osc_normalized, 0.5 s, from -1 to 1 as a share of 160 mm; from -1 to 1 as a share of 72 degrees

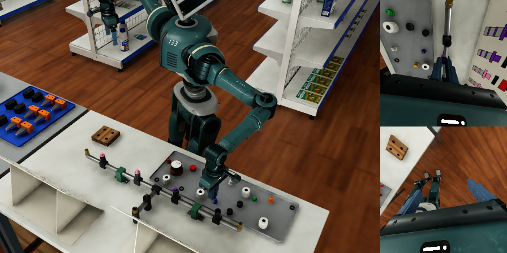R 300 -296 1226, 0 0 -100, 0 -100 0, 110. L 224 641 1003, 0 0 -100, 93 37 0, 11. Base. Camera 721 1441 2127, -34 -68 -65, -90 44 1

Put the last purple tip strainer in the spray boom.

[0.000, 0.000, 0.000, 0.000, 0.000, 0.000, -1.00, -0.078, 0.229, -0.035, 0.000, -0.002, 0.028, 0.85, 0.000, 0.000, 0.000]
